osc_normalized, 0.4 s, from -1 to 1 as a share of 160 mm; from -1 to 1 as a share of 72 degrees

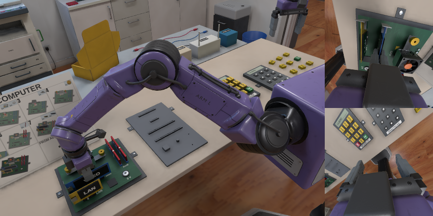R 417 -234 319, 0 0 -100, -39 -92 0, 94. L 372 651 59, 0 1 -100, 99 10 0, 8. Base. Camera -204 613 718, 72 -32 -62, -46 -88 -8

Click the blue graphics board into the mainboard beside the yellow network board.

[0.020, 0.024, 0.007, -0.003, 0.002, 0.000, -1.00, -0.001, 0.003, 0.044, 0.000, 0.000, 0.000, 1.00, 0.000, 0.000, 0.000]
